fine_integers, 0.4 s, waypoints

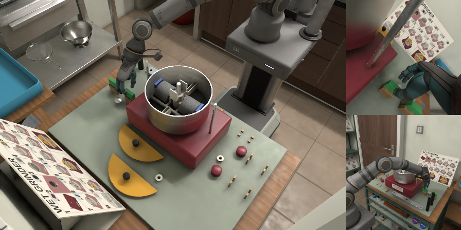R 642 -205 91, 0 0 -100, 100 -2 0, 24, tips 13 21 104, 20 58 105, 5 58 105. Base. Camera 1038 337 828, -45 -38 -81, -65 76 0
64187,-20490,9139,-22414,-21990,34,2410,1269,2108,10402,2008,5781,10531,537,5776,10516,0,0,0

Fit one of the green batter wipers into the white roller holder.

64101,-20485,6808,-22327,-22083,38,2403,1267,2133,10426,1966,5752,10527,532,5810,10500,-14,-2,1
